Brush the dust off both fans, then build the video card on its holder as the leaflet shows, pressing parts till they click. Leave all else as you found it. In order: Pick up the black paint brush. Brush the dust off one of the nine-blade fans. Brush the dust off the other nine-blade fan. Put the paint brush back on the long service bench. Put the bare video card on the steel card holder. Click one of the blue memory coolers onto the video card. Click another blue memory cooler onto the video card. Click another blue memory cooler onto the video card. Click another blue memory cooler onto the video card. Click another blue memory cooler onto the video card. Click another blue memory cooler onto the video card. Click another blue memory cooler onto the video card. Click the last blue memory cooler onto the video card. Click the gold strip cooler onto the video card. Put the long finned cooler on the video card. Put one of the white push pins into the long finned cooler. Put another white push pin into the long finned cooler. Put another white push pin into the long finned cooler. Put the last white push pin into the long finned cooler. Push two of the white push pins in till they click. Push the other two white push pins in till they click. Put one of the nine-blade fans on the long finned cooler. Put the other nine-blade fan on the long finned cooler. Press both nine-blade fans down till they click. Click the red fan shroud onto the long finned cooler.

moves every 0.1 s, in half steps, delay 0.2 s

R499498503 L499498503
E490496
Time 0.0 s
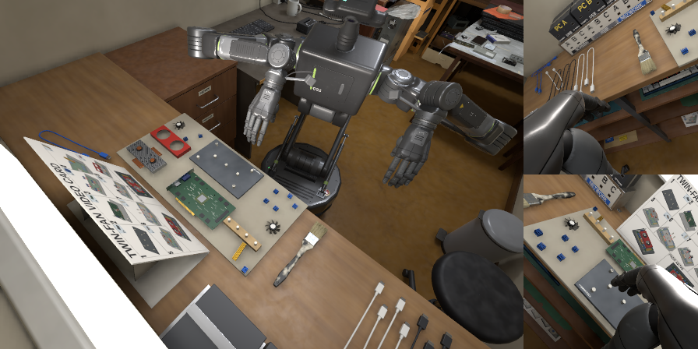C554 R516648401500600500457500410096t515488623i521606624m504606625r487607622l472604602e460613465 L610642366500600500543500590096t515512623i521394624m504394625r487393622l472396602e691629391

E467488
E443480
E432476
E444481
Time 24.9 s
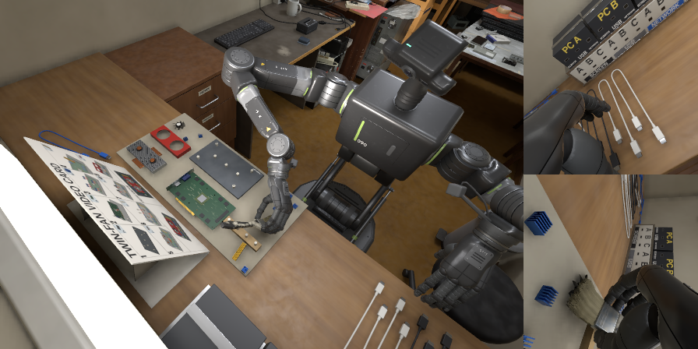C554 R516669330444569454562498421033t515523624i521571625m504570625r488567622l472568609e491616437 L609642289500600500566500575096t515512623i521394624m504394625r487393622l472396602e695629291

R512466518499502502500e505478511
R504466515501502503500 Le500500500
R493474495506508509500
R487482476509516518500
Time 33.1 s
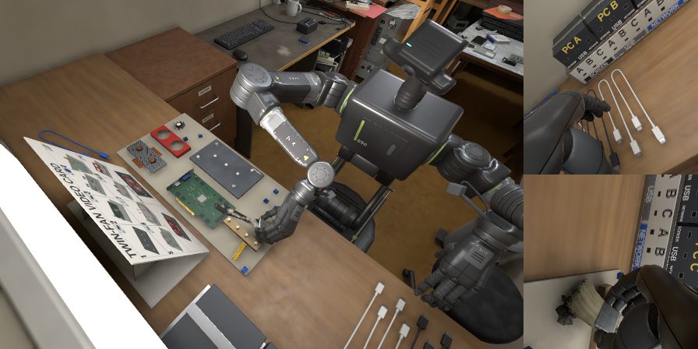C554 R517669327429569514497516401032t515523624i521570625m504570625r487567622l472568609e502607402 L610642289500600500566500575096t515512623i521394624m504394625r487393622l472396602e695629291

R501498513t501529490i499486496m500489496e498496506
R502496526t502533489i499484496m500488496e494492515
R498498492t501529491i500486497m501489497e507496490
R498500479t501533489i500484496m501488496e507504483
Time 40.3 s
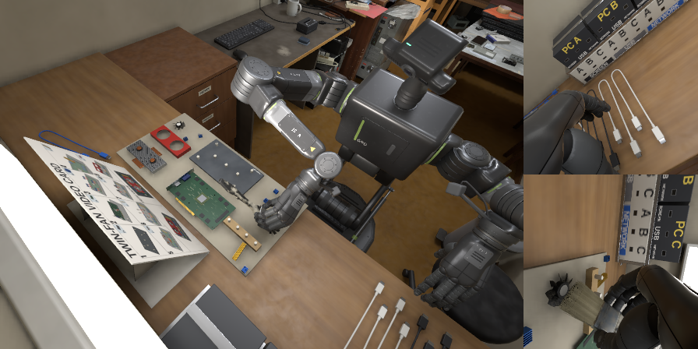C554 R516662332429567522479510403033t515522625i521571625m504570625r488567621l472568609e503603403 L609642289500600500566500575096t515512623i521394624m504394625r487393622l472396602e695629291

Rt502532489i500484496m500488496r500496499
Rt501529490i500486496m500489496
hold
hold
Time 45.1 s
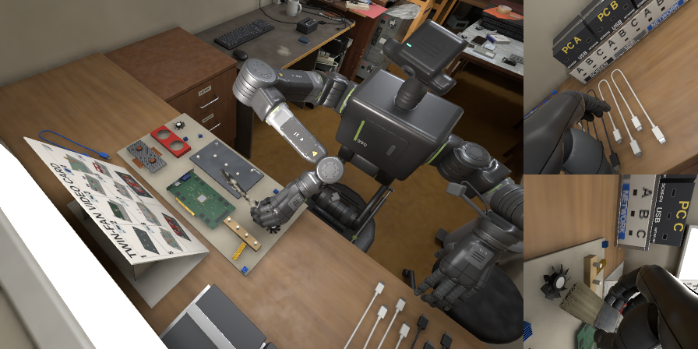C554 R514662335429565528469507405033t515523624i521571625m505570625r487567622l472568609e504603400 L610642289500600500566500575096t515512623i521394624m504394625r487393622l472396602e695629291

hold
hold
hold
hold
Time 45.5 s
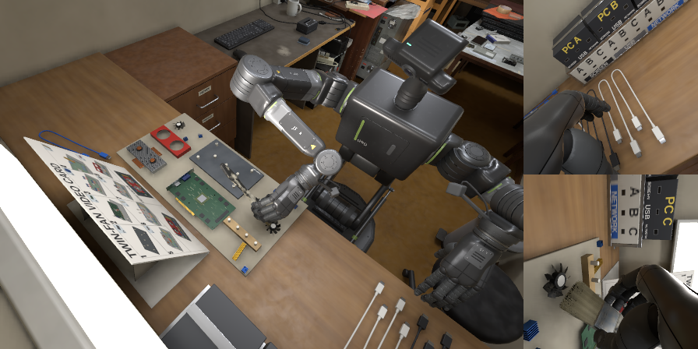C554 R515662338430569520470497405033t515523624i521571625m505570625r487567622l472568609e502603404 L610642289500600500566500575096t515512623i521394624m504394625r487393622l472396602e695629291

R499510504501500498500
R497522505501498496500
R488532514
R480532518
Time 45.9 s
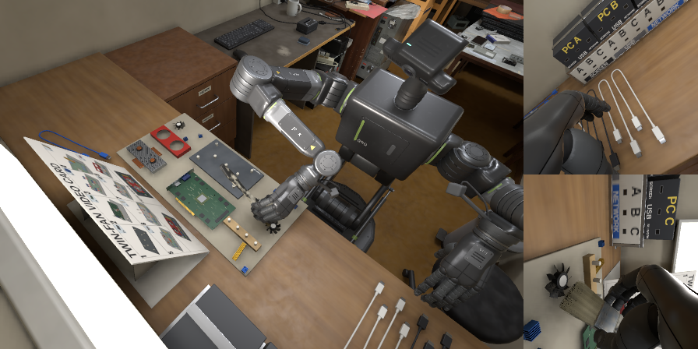C554 R514663338431569521470498405033t515523624i521571625m505570625r487567622l472568609e502603404 L610642289500600500566500575096t515512623i521394624m504394625r487393622l472396602e695629291

R477520499
R481506478
R498500499
R513500531t501531490i500485496e498492511
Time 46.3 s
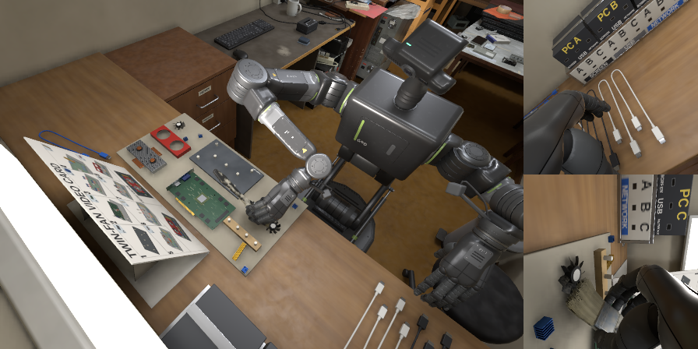C554 R511668339432570520470498405033t515523624i521571625m505570625r487567622l472568609e500607406 L609642289500600500566500575096t515512623i521394624m504394625r487393622l472396602e695629291

R503498514t501530490
R489494478t502533488i500483495m500487495
R496498492t502532489i499484496m499488495
R511502527t501531490i499485496
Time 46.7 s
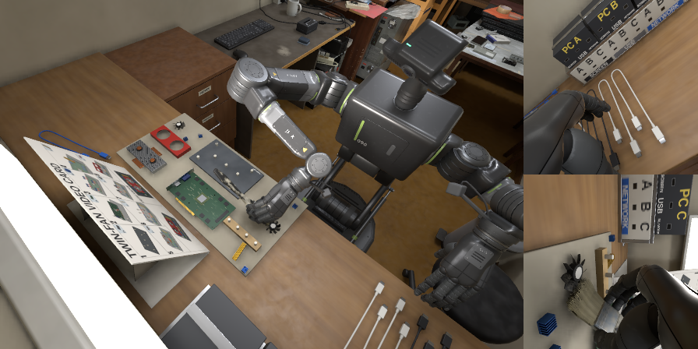C554 R511668339432570520470498405033t515523624i521571625m505570625r487567622l472568609e500607407 L610642289500600500566500575096t515512623i521394624m504394625r487393622l472396602e695629291

R505500513t501530490
R490494479t501533488i500483495
R496498492t501532489i500484496
R509502526i500485496m501489496e496498509
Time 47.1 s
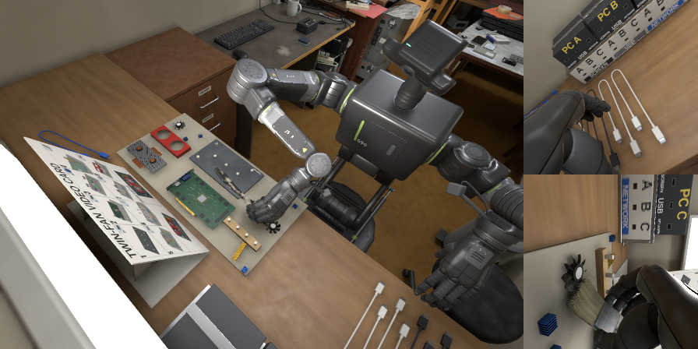C554 R512669340432570520470498404033t515522624i520571625m503569625r487567622l472568609e499607407 L610642289500600500566500575096t515512623i521394624m504394625r487393622l472396602e695629291

R504498512t501530490e499494504
R490494479t501531490e505498489
R496496492t501530490e505496493
R509504526t501531490
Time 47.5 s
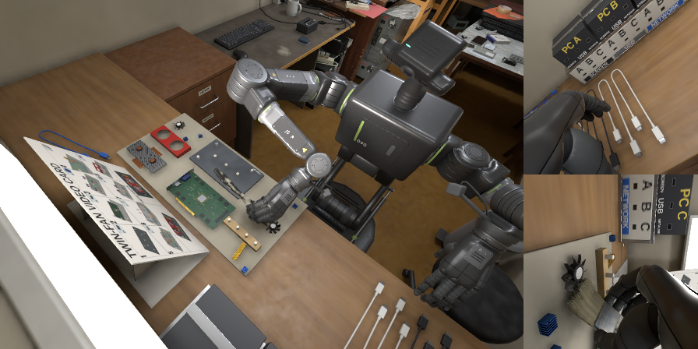C554 R511668339432570520470498405033t515522624i521570625m504569625r487567622l472568609e499607407 L609642289500600500566500575096t515512623i521394624m504394625r487393622l472396602e695629291

R502498511t501530490
R489494480t501533488i500484495m501488495
R497498493t501532489i500484496m501488496
R511502527i499485496
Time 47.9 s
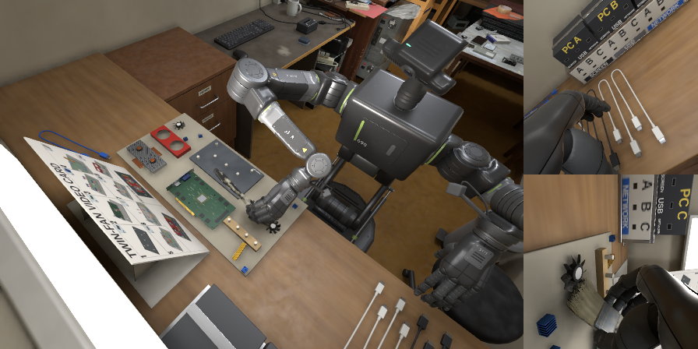C554 R511669340432570520470498404033t515522624i521570625m504569625r487567622l472568609e500607407 L610642289500600500566500575096t515512623i521394624m504394625r487393622l472396602e695629291

R504500512t501530490i499486496m500489496
R489494478t501531490i499485496m500488496
R496498492t501530490m500489496e505494493
R511500527t501531490m500488496
